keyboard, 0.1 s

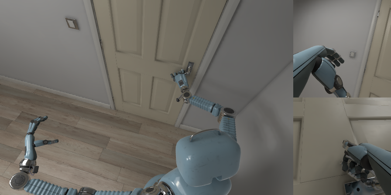R 322 1026 912, 48 56 68, -54 -42 73, 0, tips 56 137 64, 24 88 96, 6 79 71, -12 74 73, -31 86 87. L -460 832 348, 62 46 64, 50 41 -77, 108, tips 16 -23 126, 25 -155 127, 7 -155 127, -11 -156 122, -28 -156 103. Camera 1952, 4 83 56, 100 -4 0

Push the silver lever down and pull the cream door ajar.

R> a3 s9 e1 index 0 0 -1 middle 0 1 -1 L> w1
